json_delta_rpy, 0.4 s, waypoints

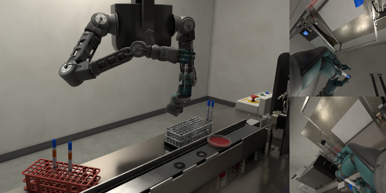R 451 79 1263, -16 97 -17, 99 15 -4, 26, tips 4 26 123, 23 67 126, 7 67 125, -10 40 66. L 432 79 1158, 6 -2 100, -99 9 7, 2, tips 14 -34 124, 23 -51 125, 6 -52 124, -10 -43 56. Base. Camera 1466 -450 1398, -91 29 -28, 30 95 1

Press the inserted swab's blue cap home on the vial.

{"right": {"position": {"x": -19.6, "y": -6.3, "z": -17.5}, "rotation": {"roll": 6.9, "pitch": -0.6, "yaw": -0.1}, "grip": 0.31, "thumb": {"thumb_x": -1.7, "thumb_y": -2.8, "thumb_z": -0.2}, "index": {"index_x": 0.1, "index_y": 0.2, "index_z": -0.8}, "middle": {"middle_x": 0.0, "middle_y": -0.1, "middle_z": 0.0}, "ring": {"ring_x": 0.0, "ring_y": 0.0, "ring_z": 0.1}}, "left": {"position": {"x": 0.6, "y": 0.9, "z": 0.0}, "rotation": {"roll": -0.2, "pitch": 0.7, "yaw": 0.0}, "grip": 0.00, "thumb": {"thumb_x": 2.3, "thumb_y": -13.7, "thumb_z": -4.2}, "index": {"index_x": -1.6, "index_y": 5.4, "index_z": -2.1}, "middle": {"middle_x": -0.2, "middle_y": 4.5, "middle_z": -2.1}, "ring": {"ring_x": 0.0, "ring_y": 0.8, "ring_z": 0.5}}, "base": {"forward": -0.1, "left": 0.0, "turn_left": 0.0}}
